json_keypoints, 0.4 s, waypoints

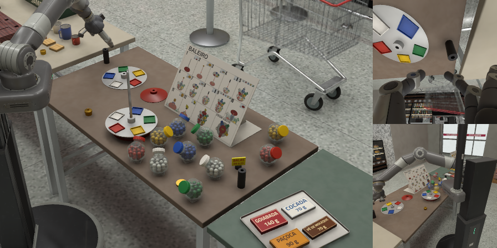R 383 734 160, 43 22 -87, -41 91 3, 45, tips 0 -35 176, 30 124 158, 0 33 178, -30 125 157. Base. Camera 489 -1949 1493, 9 81 -58, 99 -12 -1
{"arm": {"points": [331.2, 707.5, 264.4, 396.5, 704.7, 158.7, 369.9, 763.7, 160.5], "thumb": [0.0, -35.2, 175.7], "index": [30.3, 123.8, 157.8], "middle": [0.0, 32.9, 178.2], "ring": [-30.3, 124.8, 156.7]}, "base": [0.0, 0.0, 0.000]}

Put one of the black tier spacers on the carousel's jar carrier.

{"arm": {"points": [324.1, 743.8, 242.5, 386.0, 765.5, 136.9, 339.7, 811.0, 139.0], "thumb": [0.0, -35.5, 175.8], "index": [30.3, 125.4, 157.1], "middle": [0.0, 33.2, 178.2], "ring": [-30.3, 125.1, 156.4]}}
